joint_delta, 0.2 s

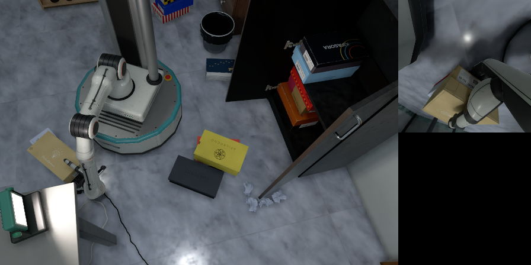R joints -9 77 82 -74 75 -42, 490 -158 127, -30 -95 0, 0 0 -100, 125, tips 22 -7 177, 30 140 178, 6 140 178, -18 141 172, -39 139 150. Torso joints 6. Base. Camera 791 643 1747, -42 -10 -90, -32 95 5

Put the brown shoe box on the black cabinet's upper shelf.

R500500500500500500491t500505500i500495500m500495500r500495500l500495502 B500500500
